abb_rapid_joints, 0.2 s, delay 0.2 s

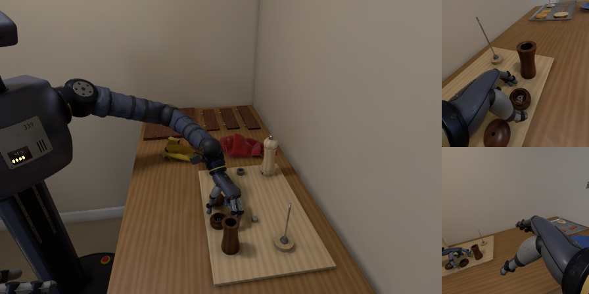R joints 39 60 -18 108 -87 44 -147, 573 -228 1171, 20 81 -56, 93 2 36, 96, tips 15 -12 123, 21 106 124, 4 106 125, -13 107 122, -28 104 102. L joints 48 54 -52 90 71 -48 31, 613 248 901, -3 -42 -91, -100 7 0, 73, tips 15 -3 124, 24 -90 125, 6 -93 126, -10 -40 66, -21 -39 60. Torso joints 704. Base. Camera 929 -285 1537, -43 74 -52, 86 50 -1
T_ROB_R: MoveAbsJ [38.9,60.4,-18.1,107.9,-86.7,44.3,-147.4], vmax, fine, tool0;
T_ROB_R: g_MoveTo 96.0;
T_ROB_R: Set_thumb [14.9,-12.0,123.1];
T_ROB_R: Set_index [21.1,105.6,124.2];
T_ROB_R: Set_middle [3.9,106.3,125.3];
T_ROB_R: Set_ring [-12.5,106.7,121.6];
T_ROB_R: Set_little [-28.1,104.4,102.2];
T_ROB_L: MoveAbsJ [47.6,53.6,-52.3,90.2,70.9,-47.7,31.1], vmax, fine, tool0;
T_ROB_L: g_MoveTo 73.3;
T_ROB_L: Set_thumb [14.8,-3.1,124.4];
T_ROB_L: Set_index [23.8,-90.1,125.3];
T_ROB_L: Set_middle [6.5,-92.6,125.5];
T_ROB_L: Set_ring [-9.8,-40.3,65.7];
T_ROB_L: Set_little [-21.4,-39.0,59.5];
Set_torso [703.7];
Set_base [0.0,0.0,0.0];

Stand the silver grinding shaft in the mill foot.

T_ROB_L: MoveAbsJ [52.3,55.9,-49.7,92.2,74.8,-54.5,31.0], vmax, fine, tool0;
T_ROB_L: g_MoveTo 72.5;
T_ROB_L: Set_thumb [14.9,-2.3,124.4];
T_ROB_L: Set_index [23.8,-89.8,125.4];
T_ROB_L: Set_middle [6.5,-91.1,125.7];
T_ROB_L: Set_ring [-9.9,-40.1,65.5];
T_ROB_L: Set_little [-21.2,-39.0,59.6];
Set_base [0.2,0.0,0.0];
